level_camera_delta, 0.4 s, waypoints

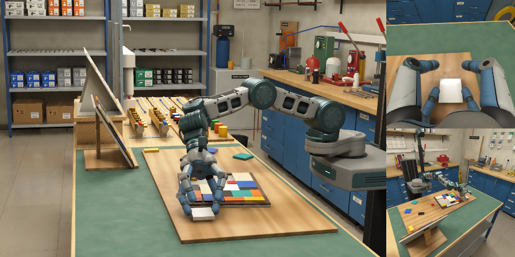R 35 500 1350, 11 67 -74, -77 53 36, 81, tips 0 -48 157, 47 0 157, 0 52 158, -52 0 158. Base. Camera 563, 0 22 98, 100 -1 0

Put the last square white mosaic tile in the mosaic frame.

R502471540500499500485t500499500i502500500m500492499r509500499 B500500500
